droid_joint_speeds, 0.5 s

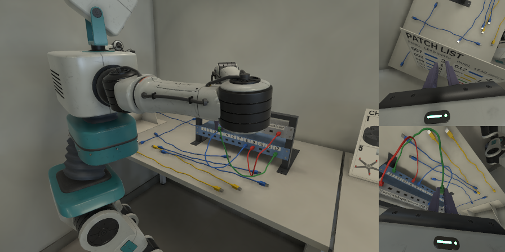R joints 100 77 -94 129 -87 62 5, 424 -218 223, 34 37 -86, -74 67 0, 13. L joints 139 90 -121 87 -76 94 135, 413 525 269, 24 -24 -94, -70 -71 0, 23. Torso joints 344. Base. Camera -152 -754 530, 58 73 -36, 78 -62 0

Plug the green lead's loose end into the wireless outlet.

[-0.08, -0.56, -0.12, -0.72, -0.49, -0.04, 0.92, 1.00, 0.01, 0.00, 0.01, 0.00, 0.00, 0.01, 0.00, 0.82, -0.003, 0.000, 0.000, 0.000]
